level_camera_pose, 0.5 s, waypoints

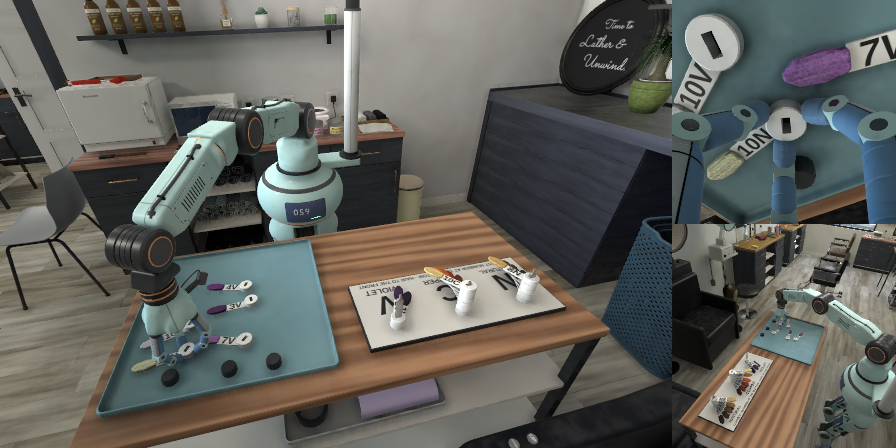R -325 547 411, -1 100 0, 62 0 -78, 26, tips 0 -20 146, 20 11 146, -17 10 147. Base. Camera 567, -2 53 85, 100 3 0
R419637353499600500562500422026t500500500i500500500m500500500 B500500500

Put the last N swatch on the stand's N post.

R421629353499600500561500420009t500522488i472484482m527483481
